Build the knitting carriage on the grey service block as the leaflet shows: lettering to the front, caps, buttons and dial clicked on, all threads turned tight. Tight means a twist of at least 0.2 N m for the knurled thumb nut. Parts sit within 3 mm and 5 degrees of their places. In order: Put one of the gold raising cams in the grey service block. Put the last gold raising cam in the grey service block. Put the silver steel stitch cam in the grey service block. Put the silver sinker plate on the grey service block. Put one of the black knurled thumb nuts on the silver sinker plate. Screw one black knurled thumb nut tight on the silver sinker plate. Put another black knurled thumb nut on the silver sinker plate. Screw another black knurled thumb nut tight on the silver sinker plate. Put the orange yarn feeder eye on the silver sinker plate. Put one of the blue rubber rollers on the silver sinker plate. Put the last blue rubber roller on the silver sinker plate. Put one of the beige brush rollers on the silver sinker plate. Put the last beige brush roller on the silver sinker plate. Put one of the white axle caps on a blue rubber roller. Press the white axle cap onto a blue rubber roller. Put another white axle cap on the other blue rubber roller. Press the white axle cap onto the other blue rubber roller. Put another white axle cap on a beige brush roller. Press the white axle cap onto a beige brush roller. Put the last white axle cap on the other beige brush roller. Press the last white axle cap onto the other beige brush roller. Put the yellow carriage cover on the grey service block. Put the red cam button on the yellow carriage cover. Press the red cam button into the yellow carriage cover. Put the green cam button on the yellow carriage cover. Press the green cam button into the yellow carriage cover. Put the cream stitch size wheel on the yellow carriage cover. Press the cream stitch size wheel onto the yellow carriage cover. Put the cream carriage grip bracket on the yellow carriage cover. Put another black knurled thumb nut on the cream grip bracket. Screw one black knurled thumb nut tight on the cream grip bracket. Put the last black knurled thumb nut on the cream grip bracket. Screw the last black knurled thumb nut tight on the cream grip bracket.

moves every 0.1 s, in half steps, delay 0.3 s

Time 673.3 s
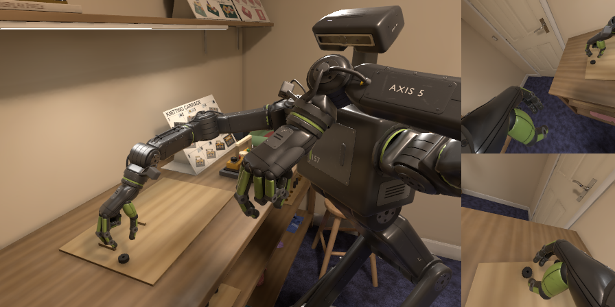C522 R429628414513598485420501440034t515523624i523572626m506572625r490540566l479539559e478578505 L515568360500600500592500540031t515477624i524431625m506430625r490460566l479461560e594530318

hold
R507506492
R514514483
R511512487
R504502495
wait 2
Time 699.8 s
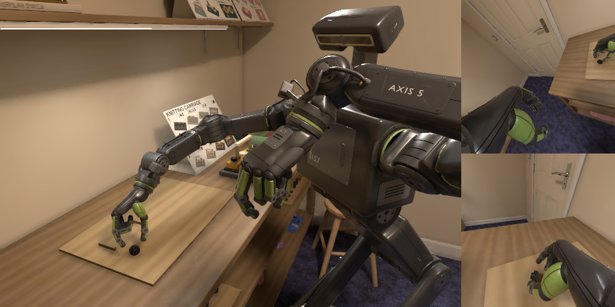C522 R433632419524585454411501455023t515520624i515573625m506543574r490540566l478539559e483584519 L515568360500600500592500540031t515477624i524431625m506430625r490460566l479461560e594530318

R503522501
R503516501
hold
hold
R501498502
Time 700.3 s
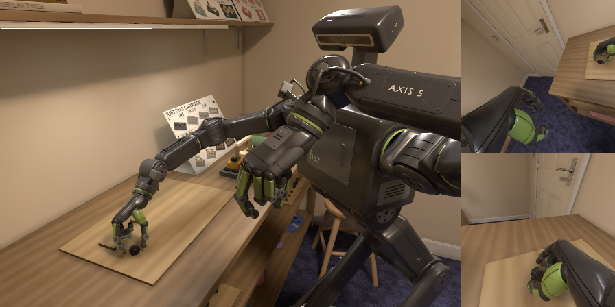C522 R433638419526585455413501451023t515520624i515573625m506543574r490540566l478539559e483587517 L515568360500600500592500540031t515477624i524431625m506430625r490460566l479461560e594530318

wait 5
Rt500505500i500496500
hold
Rt500505500i500496500
Rt500504500i500496500
Rt500504500i500496500
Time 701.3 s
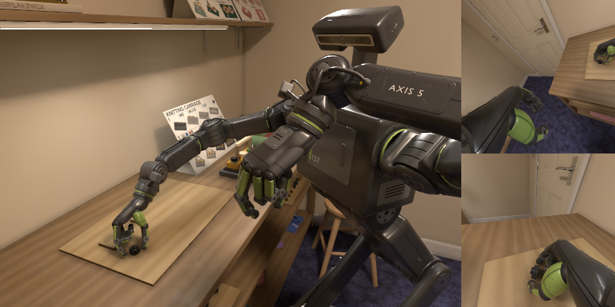C522 R433640419526585455413501451020t515522624i515572625m506543574r490540566l478539559e483588517 L515568360500600500592500540031t515477624i524431625m506430625r490460566l479461560e594530318

Ri500496500
Rt500504500i500496500
Rt500501500i500499500
Rt500505499i500495499m500500498r500500499l501500499
Rt500506498i500493498m500500497r500500497l501500497
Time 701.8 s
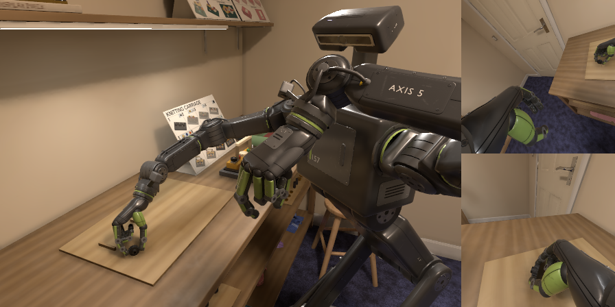C522 R433640419526585455413501451013t515527624i516567626m506543574r490540566l478539559e483588517 L515568360500600500592500540031t515477624i524431625m506430625r490460566l479461560e594530318

Rt500508498i500491498m500500497
Ri501492498m500500497r500500497
Rm500500497r500500497l500500498
Rm500500497l500500498
Rm500500497r500500497l500501498
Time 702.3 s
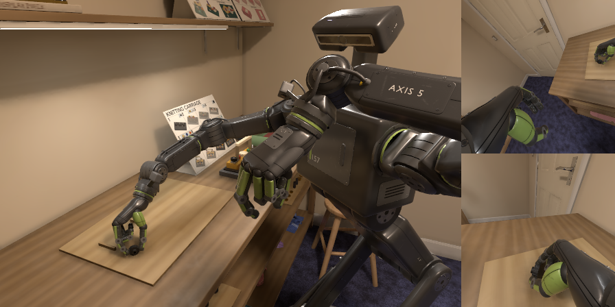C522 R433640419526585455413501451011t515529624i515566625m506544572r490540563l479539557e483588517 L515568360500600500592500540031t515477624i524431625m506430625r490460566l479461560e594530318

R503482501
R503458501m500500497r500501498l500501498
R503448501507498505500
R506454499522496515500
R510472497536496523500m500501498r499501499l500501499
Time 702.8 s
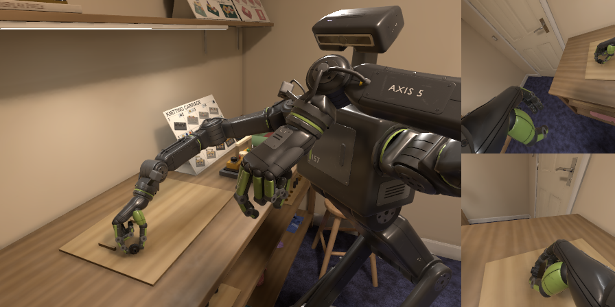C522 R434637419526585455413501451011t515528624i515566625m506544567r490540559l479540554e483587517 L515568360500600500592499540031t515477624i524431625m506430625r490460566l479461560e594530318

R510488494542498527500
R509498495545498528500e482472460
R510500497544496530500e482470455
R511502499544496530500e484478451
R511506499546496529500
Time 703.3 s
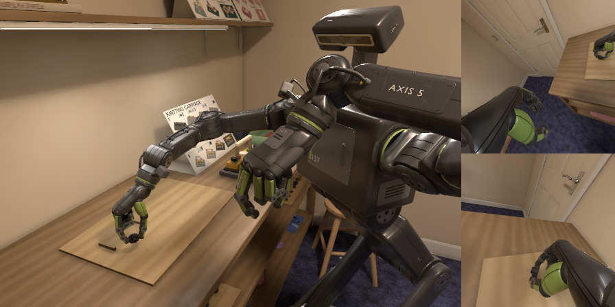C522 R434630419511597481414500449011t515528624i515566625m506545564r490542558l478541552e480580514 L515568360500600500592500540031t515477624i524431625m506430625r490460566l479461560e594530318

R510508497546496529500
R510508497543496528500
R511510499544496530500
R509510500546496529500
R509512500546496529500e499494429
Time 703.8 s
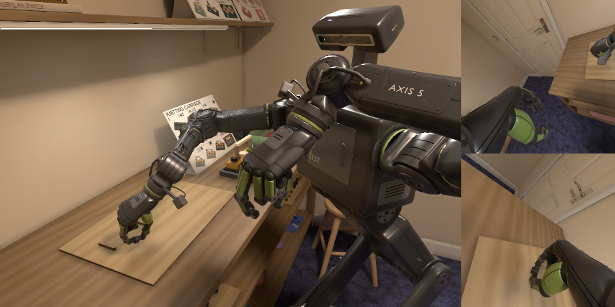C522 R435632420484596522416498445011t515528624i515566625m506545564r490542558l478541552e476575501 L515568360500600500592500540031t515477624i524431625m506430625r490460566l479461560e594530318

R509512500544496530500
R510514501543498528500
R508516502542498527500
R505512502532498521500
R504504503515498510500
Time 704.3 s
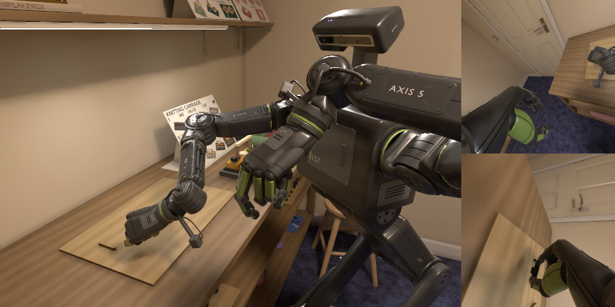C522 R436634421458570557419499442011t515528624i515566625m506545564r490542558l478541552e476574483 L515568360500600500592500540031t515477624i524431625m506430625r490460566l479461560e594530318

R502500503
R500498504500500500500
hold
R501504502
R500512500
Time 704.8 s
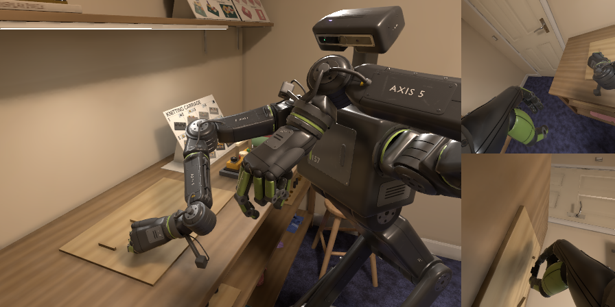C522 R437636422450553569420501441011t515528624i515566625m506545564r490542558l478541552e477576473 L515568360500600500592500540031t515477624i524431625m506430625r490460566l479461560e594530318

R501518502
R503518501
R501516502
R501510502
R502506503
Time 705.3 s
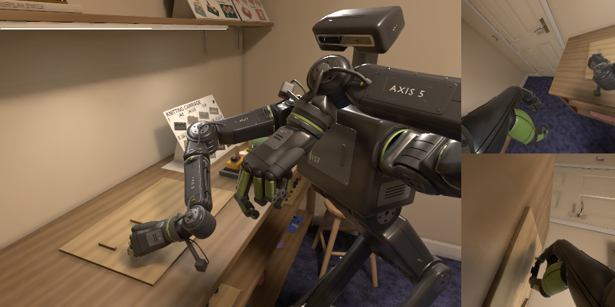C522 R437639422450553569419501441011t515528624i515566625m506545564r490542558l478541552e478578473 L515568360500600500592500540031t515477624i524431625m506430625r490460566l479461560e594530318

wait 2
R501500502t502505499i501494499
Rt500502500i500498500
R502498503t500499500i500501500
Rt500497500i500503500e500494496
Rt500495500i500505500
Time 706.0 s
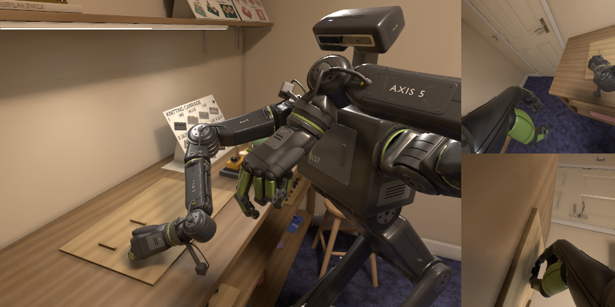C522 R437641422450553569419501441012t514528624i515566625m506545564r490542558l478541552e478580472 L515568360500600500592500540031t515477624i524431625m506430625r490460566l479461560e594530318

R501494502
R501474502t501497500m500499503r500500502l500499502
R501452502t501498500m500500506r500499504l501498503
R501464502m500500506l501498503
R501486502m500500506l501498503
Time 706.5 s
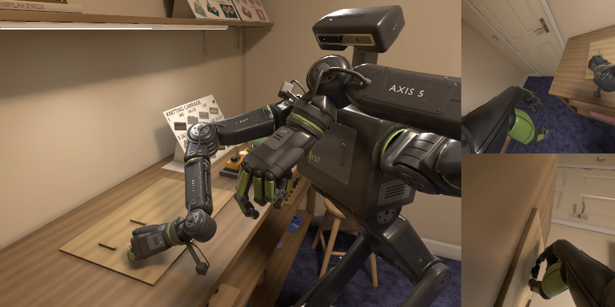C522 R437640422450553569420501441019t514524624i515571626m506545564r490542558l478541552e478579472 L515568360500600500592499540031t515477624i524431625m506430625r490460566l479461560e594529318

Rm500499504r500500502l501499503
Rm500499503r500500502l500500502
Rm500500502r500500502l500500502
Rr500500502
R500498504r500500502l500500502
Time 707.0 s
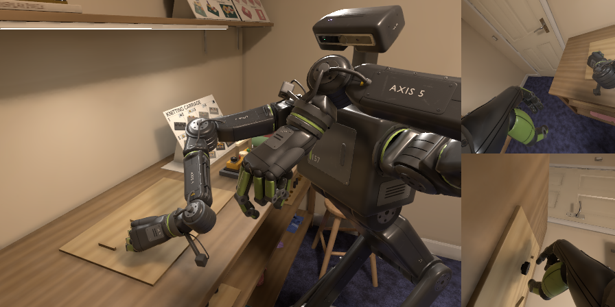C522 R437634422450553569420501441020t514522624i515572626m507543572r490541563l479538557e477576473 L515568360500600500592500540031t515477624i524431625m506430625r490460566l479461560e594529318

Rr500500502
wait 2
Rt501499500i500501500m500500501
Rt500492501i501510501m499501510
Rt500480502i503521502m498513534
Rt500471499i507527499m497537547
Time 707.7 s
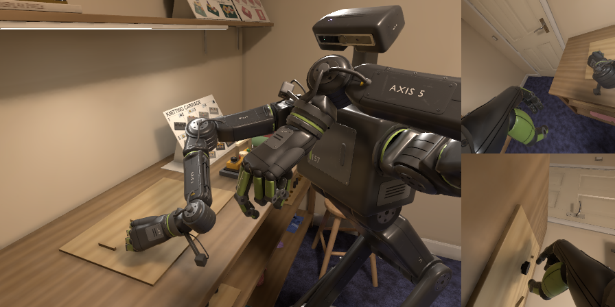C522 R437634422450553569420501441020t514522624i515572626m507544574r490541566l478539560e477576474 L515568360500600500592500540031t515477624i524431625m506430625r490460566l479461560e594529318

Rt501473498i506520498m500554539
Ri506513497m502544519
Rm502527503
Rm501514499
hold
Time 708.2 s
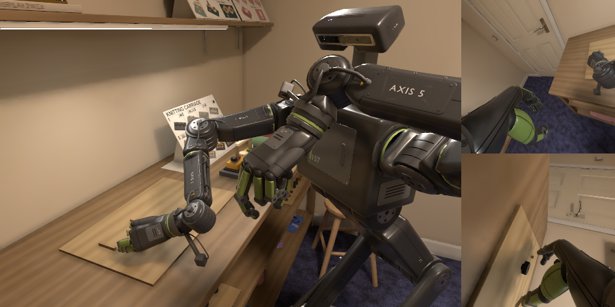C522 R437634422450553569420501441085t515492624i521599626m504585625r490541566l478539560e477576474 L515568360500600500592500540031t515477624i524431625m506430625r490460566l479461560e594529318

Rm500505500
hold
hold
R502498503497500499500t499503501i500499500m500499500
R498494505482500487500t499517501i500488500m500488500
R498492508465500474500i500489500
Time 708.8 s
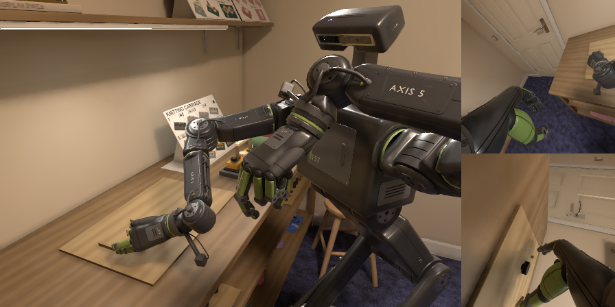C522 R437634422450553569420501441096t516487623i524604625m506607625r490541566l478539560e477576474 L515568360500600500592500540031t515477624i524431625m506430625r490460566l479461560e594529318

R496490509457500469500i500492499m500488500e489484570
R496490509456500467500t500510499i500491499m500488500e494490575
R496490509456500467500t500515500i500488500m500488500e498496574
R496492509456500467500t500515500i500487500m500488500
R496494509457500469500i500487500m500488500
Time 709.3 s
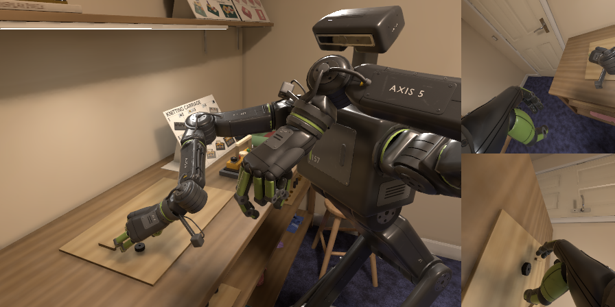C522 R437634422462577552420501441073t515504624i523592625m506593625r490541566l478539560e476574484 L515568360500600500592500540031t515477624i524431625m506430625r490460566l479461560e594530318

R497494511457500469500t500502500i500495500m500489500
R497494511456500467500t500501500i500495500m500495500
R494496510456502467500t500499500i500499500m500500499
R494496510457502469500t501505500i500496500m500499500r500500498l501501499
R496496509458500471500t501500500i501500500r500499500l501501500
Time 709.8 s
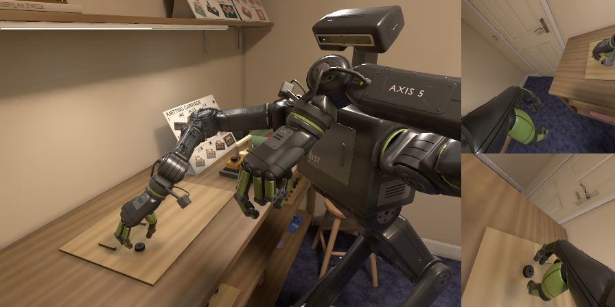C522 R437634423490598516420501440041t515519624i523575625m506575625r490541566l478539560e477575504 L515568360500600500592500540031t515477624i524431625m506430625r490460566l479461560e594530318

R497496506473500481500t500504500i500498500m500496500r500500499l500501499
R499498503t500499500i500501500m500499500r500500501l500500501
hold
Rt500499500
hold
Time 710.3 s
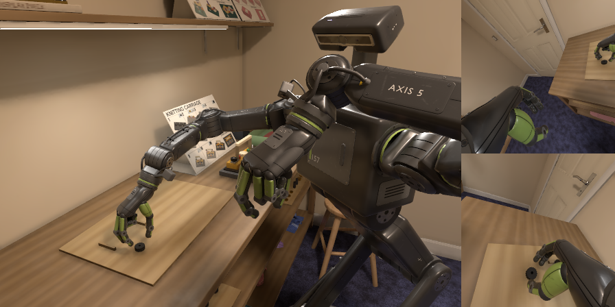C522 R436633424513598484420501440036t515521624i524572625m506572625r490540565l479540559e481579516 L515568360500600500592500540031t515477624i524431625m506430625r490460566l479461560e594530318

hold
hold
R502510499i500499500
R503520496498500501500
R503526498e500506496
R503524501
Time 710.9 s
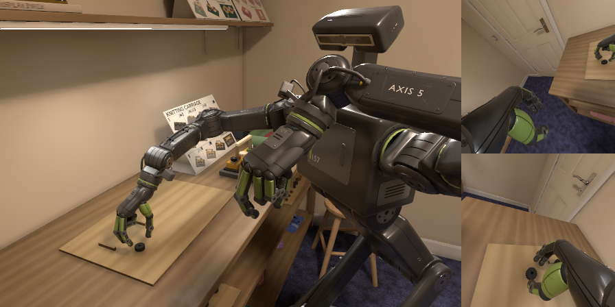C522 R436634423513598484420501441037t515521624i524573625m506573625r490540566l479539560e481579516 L515568360500600500592500540031t515477624i524431625m506430625r490460566l479461560e594530318

R500516500
R501514502
hold
hold
hold
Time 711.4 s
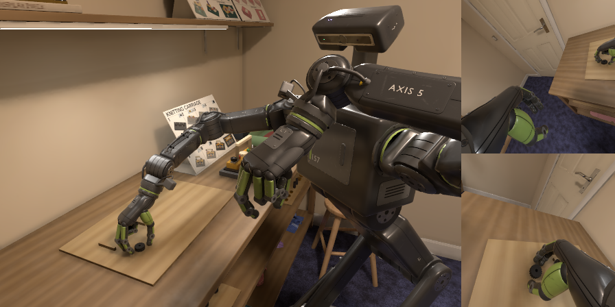C522 R436640423513598484420501441036t515521624i524572625m506572625r490540566l479539560e481581515 L515568360500600500592500540031t515477624i524431625m506430625r490460566l479461560e594529318

R503500501m500501501
R503498501
hold
R503498501
Rm500502501
R503498501
Rt500505500i500495500m500496500
Rm500495500
hold
Rt500504500i500495500m500495500
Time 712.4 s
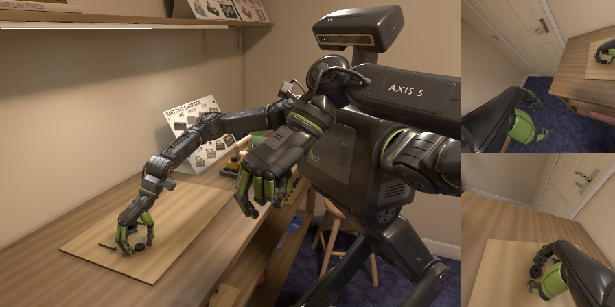C522 R436640423513598484420501441037t515521624i524572625m506573625r490540566l479539560e481581515 L515568360500600500592500540031t515477624i524431625m506430625r490460566l479461560e594529318

Rt500503500m500495500
Rt500503500i500495500m500495500
Rt500504500i500495500m500495500
Rt500499500i500495500m501500500
Rt500504499i500499499m500498499
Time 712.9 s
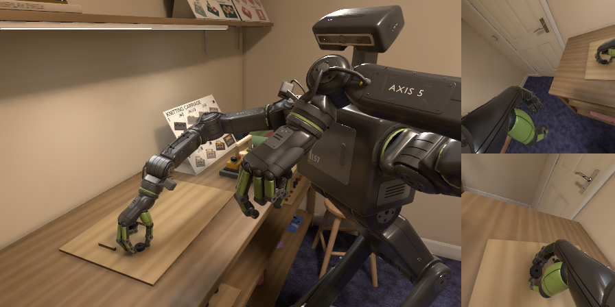C522 R436640423513598484420501441023t515527624i524565625m506566625r490540566l479539560e481581515 L515568360500600500592500540031t515477624i524431625m506430625r490460566l479461560e594529318

Rt500510497i499497498m500496498r500500498l500500498
Rt501514496i499496498m499494498r500500497l501500497
Rt501513497
Ri499495499r500500497l501501497
Ri499494499m500494498r500500497
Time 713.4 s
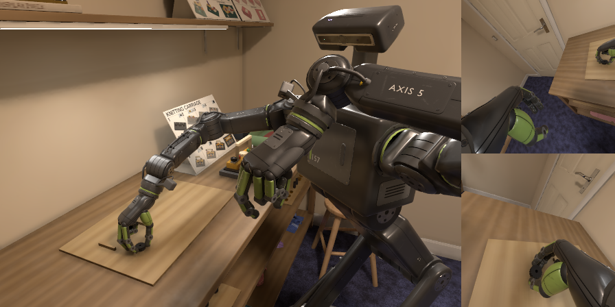C522 R436640423513598484420501441021t515527624i524563625m506564625r490540566l479539560e481581515 L515568360500600500592500540031t515477624i524431625m506430625r490460566l479461560e594529318

Ri499494498l500500498
Rt501512497r500500497l500500498
Ri499494498l500500498
R501492502t501513496r500501497l500501498
R503464501m500493497l500501498
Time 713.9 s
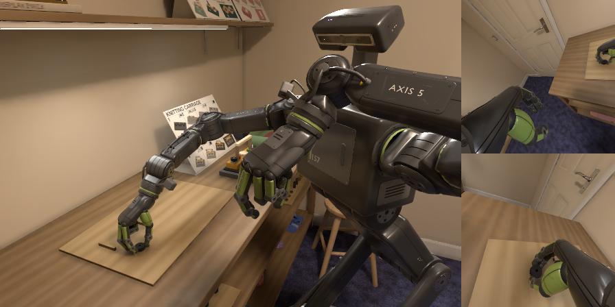C522 R436640423513598484420501441019t515529624i524563625m506564625r490540561l479540555e481581515 L515568360500600500592500540031t515477624i524431625m506430625r490460566l479461560e594529318

R503432501
R501416502i499493498r500501498l500501498
R501414502
R503414501
R503422501r500502499e496462500
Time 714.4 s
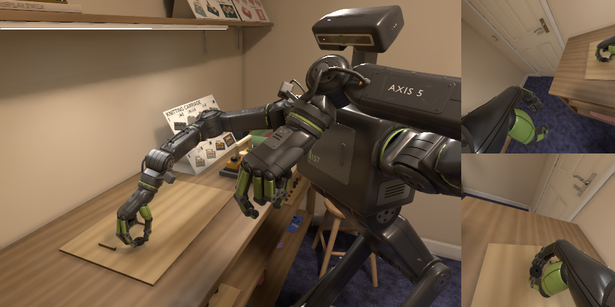C522 R436633423513598484420500441019t516529624i524563625m506564625r490541558l478541552e481578516 L515568360500600500592499540031t515477624i524431625m506430625r490460566l479461560e594529318

R503452501
R503482501
hold
hold
hold
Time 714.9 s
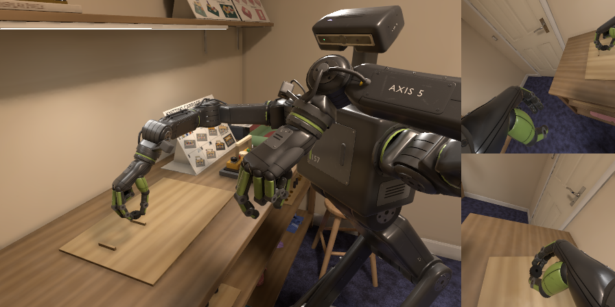C522 R436613423513598484420500441019t516529624i524562625m506564625r490543556l478542551e480569517 L515568360500600500592500540031t515477624i524431625m506430625r490460566l479461560e594530318

hold
hold
R502498499
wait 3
B498498496
B493492484
B485483467
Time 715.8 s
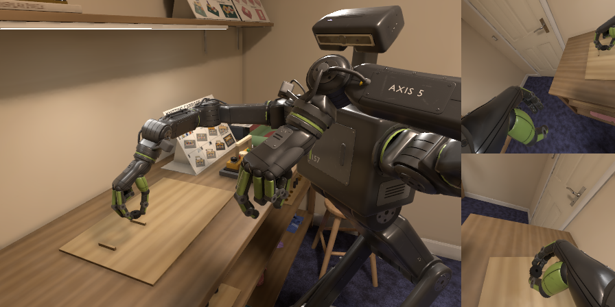C522 R436613423513598484420501441019t516529624i524562625m506564625r490543556l478542551e480569517 L515568360500600500592500540031t515477624i524431625m506430625r490460566l479461560e594530318

B477476451
B471471440
B469468435
B469468435
B472471441
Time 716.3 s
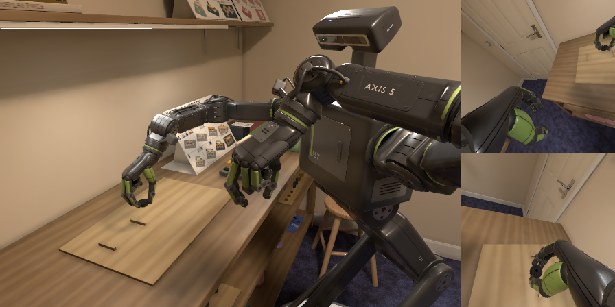C522 R438614443511598483415501448019t516529624i524562625m506564625r490543556l478542551e490569534 L511569374501600501595499532031t515477624i524431625m506430625r490460566l479461560e585529326

B477476451
B484484466
B492492482
B497495489
B496489482
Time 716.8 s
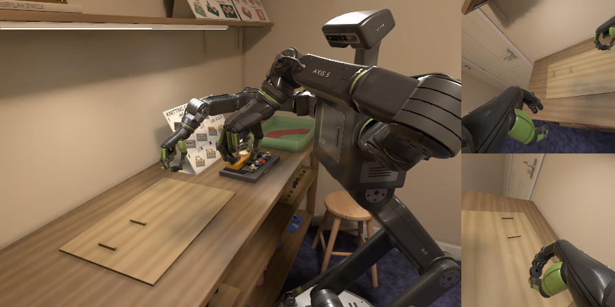C522 R451613499507598480405500468019t516529624i524562625m506564625r490543556l478542551e521570574 L507568415500600500600500510031t515477624i524431625m506430625r490460566l479461560e568530349

B491478465
B486468450
B483462439
B482460435
B482460435
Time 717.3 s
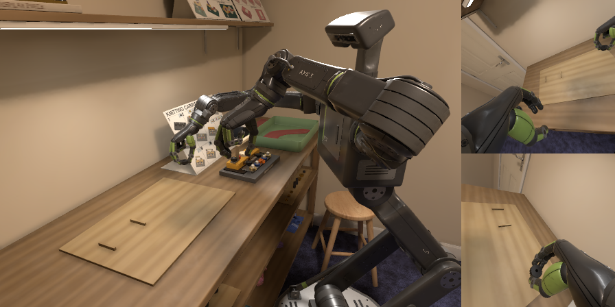C522 R456614515506598481403501477019t516529624i524562625m506564625r490543556l478542551e534570587 L504569426501600501600499501031t515477624i524431625m506430625r490460566l479461560e561530359

B483464441
B486470451
B491479466
B496490483
hold
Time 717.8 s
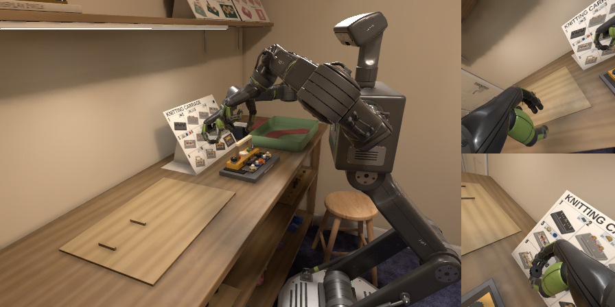C522 R481613571501598479400501500019t516529624i524562625m506564625r490543556l478542551e571569620 L507568474500600500598500478031t515477624i524431625m506430625r490460566l479461560e545530393

hold
hold
hold
hold
hold
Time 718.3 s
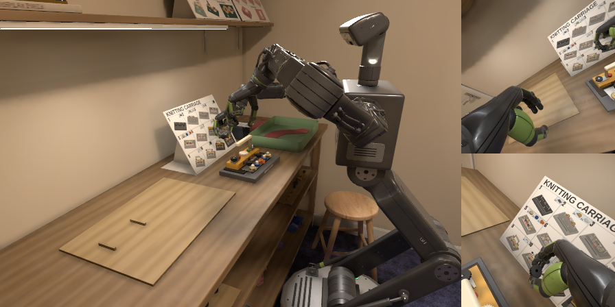C522 R489613583499598479400501506019t516529624i524562625m506564625r490543556l478542551e582570627 L508568485501600500596499472031t515477624i524431625m506430625r490460566l479461560e542530402

hold
hold
hold
R502474499
R507450501
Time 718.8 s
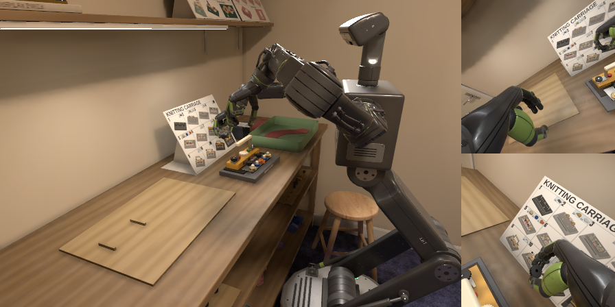C522 R489613584499598479400501506019t516529624i524562625m506563625r490543556l478542551e583569628 L509568485500600500596500472031t515477624i524431625m506430625r490460566l479461560e542530402

R530442504501498502500
R557452507501496502500
R584472511501492502500
R604492513500490500500
R610502517501490502500
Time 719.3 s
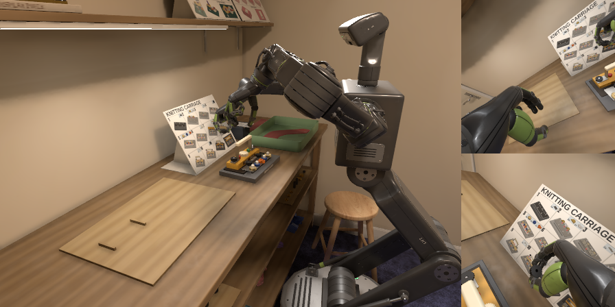C522 R492605584499598480400500506019t516529624i524562625m506564625r490543556l478542551e585567629 L509568485501600500596499472031t515477624i524431625m506430625r490460566l479461560e542530402

R602510514501492502500
R571530508500494500500
R536548503e538504506
R513558499
R503552498
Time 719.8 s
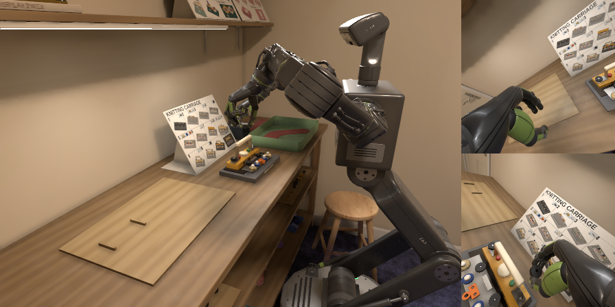C522 R517603588498598481400498499019t516529624i524562625m506563625r490543556l478542551e608566637 L509568485500600500596500472031t515477624i524431625m506430625r490460566l479461560e542530402

R506542499
hold
hold
hold
R506530499503498489500
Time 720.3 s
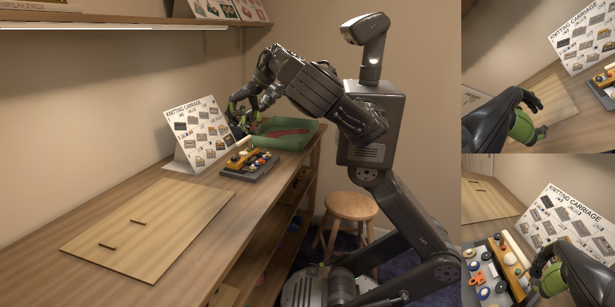C522 R521611588495598479400494498019t515527624i524560623m506562624r490543556l478542551e614568638 L509568485500600500596500472031t515477624i524431625m506430625r490460566l479461560e542529402

R508522498
R506514499
R506506499
R506498499
R505492497
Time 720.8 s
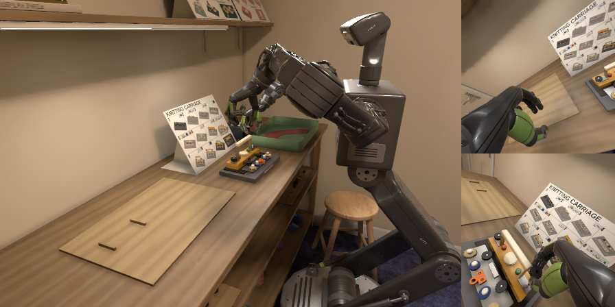C522 R521610588496598479400495497019t515527624i524561624m506562624r490543556l478542551e613568638 L509568485500600500596500472031t515477624i524431625m506430625r490460566l479461560e542530402

R503492498
hold
hold
hold
R504488507502490499500
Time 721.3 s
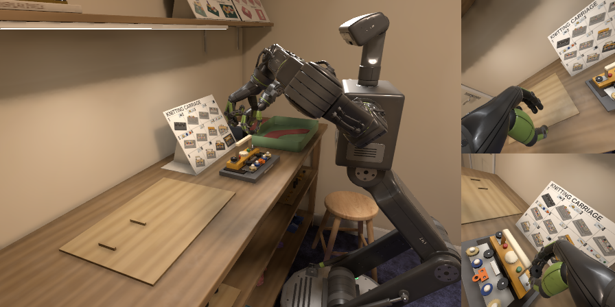C522 R522610588499598480400499497019t516528624i524562625m506563625r490543556l478542551e613567638 L509568485501600500596499472031t515477624i524431625m506430625r490460566l479461560e542530402

R508484514501482497500
R509510511499488498500
R505544504499496498500
R502560499
R502558499
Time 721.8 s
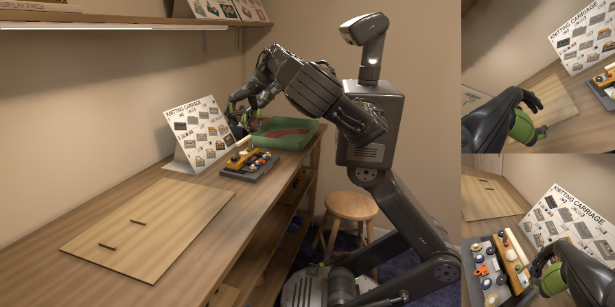C522 R522608590502598481401500489019t516528624i524562625m506563625r490543556l478542551e613566638 L509568485500600500596500472031t515477624i524431625m506430625r490460566l479461560e542529402

R502536499
hold
hold
Rt500513497i499493498
R502498499
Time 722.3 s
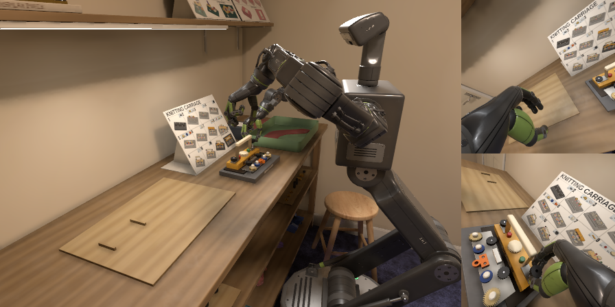C522 R523621590503598480401501488019t516528624i524562625m506563625r490543556l478542551e614570638 L509568485501600500596499472031t515477624i524431625m506430625r490460566l479461560e542530402

R503504498
R505508497498500501500
R503512498
R502512499
R502506499
hold
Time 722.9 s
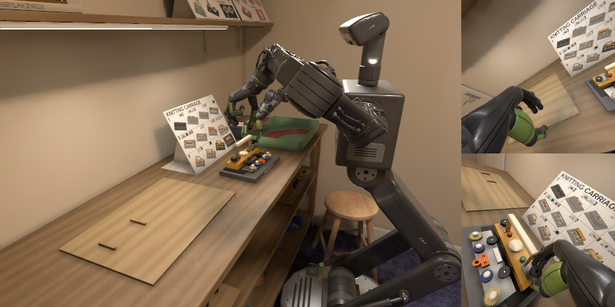C522 R523622590503598480401500488019t515528624i524561625m506563625r490543556l478542551e614570638 L509568485500600500596500472031t515477624i524431625m506430625r490460566l479461560e542529402

hold
R502502499
R502508499
R502510499
R502508499
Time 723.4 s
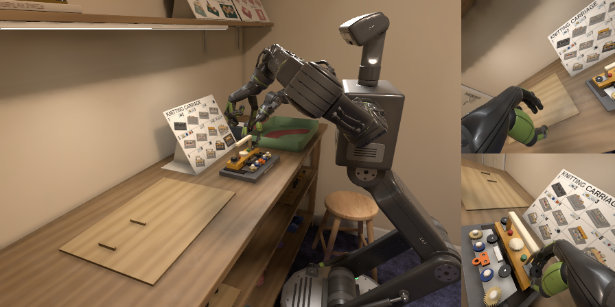C522 R523624590503598479401500488019t515528624i524561625m506563625r490543556l478542551e614571638 L509568485500600500596500472031t515477624i524431625m506430625r490460566l479461560e542529402

hold
R503500498
hold
hold
R505500497500530500500
R508500498500560500500
